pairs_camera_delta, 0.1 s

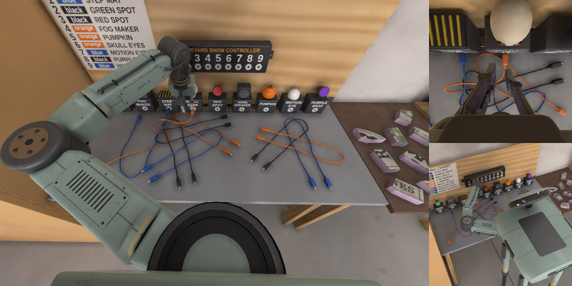R -112 -156 686, 0 37 93, 100 1 0, 18. Base. Head 1 53. Camera 539, 0 -60 -80

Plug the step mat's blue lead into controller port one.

position x=-50 y=-4 z=-22 rotation rx=-0.2 ry=+0.1 rz=-0.1 grip=+8 | base forward=+0 left=+0 turn_left=+0.0
